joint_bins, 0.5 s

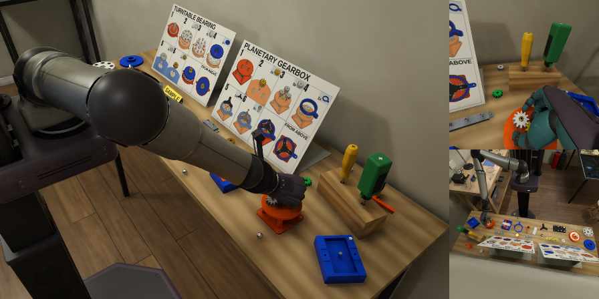R joints 83 75 43 101 -4 -10 -25, 492 -288 72, 29 37 -88, 78 -62 -1, 27, tips 14 18 124, 15 75 125, 7 44 74, -10 41 66, -22 39 59. Torso joints 855. Base. Camera -17 -722 762, 44 62 -64, 82 -58 0

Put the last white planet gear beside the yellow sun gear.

121 104 127 133 136 140 132 82 129 126 128 128 130 128 128 128 128 128 128 128 128 128 128 128 128 128 128
